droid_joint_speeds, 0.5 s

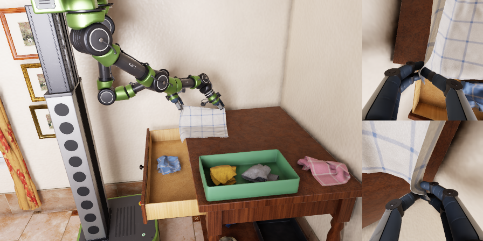R joints -37 45 37 -32 -66 -31, 714 196 874, 56 45 -70, -15 88 45, 0, tips 0 -4 145, 12 4 147, -12 0 146. L joints 5 -12 120 28 -90 74, 471 233 874, 45 23 -87, -5 -96 -28, 0, tips 0 3 141, 12 -4 144, -12 -4 143. Torso joints 651. Base. Camera 258 -1309 1542, 12 89 -43, 99 -16 -5

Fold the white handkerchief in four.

[0.10, -0.21, 0.35, 0.12, -0.13, -0.19, 1.00, 0.000, 0.000, 0.000, 0.000, 0.000, 0.000, 0.000, 0.000, 0.000, -0.25, -0.06, 0.00, -0.13, 0.19, 0.18, 1.00, 0.000, 0.000, 0.000, 0.000, 0.000, 0.000, 0.000, 0.000, 0.000, 0.000, 0.000, 0.000, 0.000]
